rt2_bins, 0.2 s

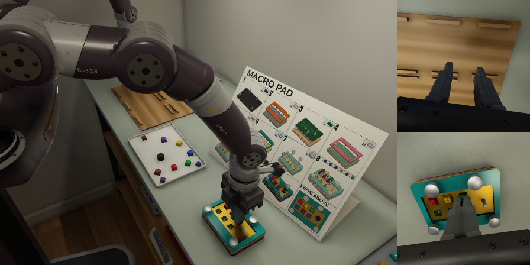R 532 -258 51, -2 1 -100, 27 -96 -1, 3. L 365 441 120, -1 -1 -100, -15 99 0, 36. Base. Camera 321 -674 683, 20 75 -63, 96 -27 -1

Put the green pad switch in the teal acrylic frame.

0 128 128 125 128 128 128 255 128 128 128 128 128 128 158 128 128 128
